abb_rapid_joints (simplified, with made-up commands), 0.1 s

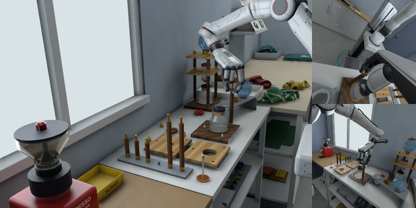R joints 25 37 73 -50 135 129, 519 -233 210, 1 0 -100, -92 40 -1, 22, tips 21 45 176, 34 89 178, 8 88 178, -14 57 86, -31 57 77. Torso joints 531. Base. Camera 121 1099 593, 50 -81 -31, -86 -51 -5
MoveAbsJ [24.6,37.1,73.2,-50.3,134.6,128.8], v10, fine, tool0;
g_MoveTo 22.0;
Set_thumb [20.6,44.9,176.3];
Set_index [33.9,88.7,178.5];
Set_middle [8.3,87.7,177.6];
Set_ring [-14.1,57.4,86.0];
Set_little [-30.9,56.9,77.0];
Set_torso [531.1];
Set_base [0.0,0.0,0.0];

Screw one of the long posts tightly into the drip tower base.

MoveAbsJ [19.1,33.6,79.0,-58.7,127.8,114.4], v400, fine, tool0;
g_MoveTo 22.5;
Set_thumb [20.7,45.2,176.4];
Set_index [34.3,88.2,178.6];
Set_middle [9.3,88.1,178.0];
Set_ring [-14.1,57.2,89.0];
Set_little [-30.0,55.6,83.0];
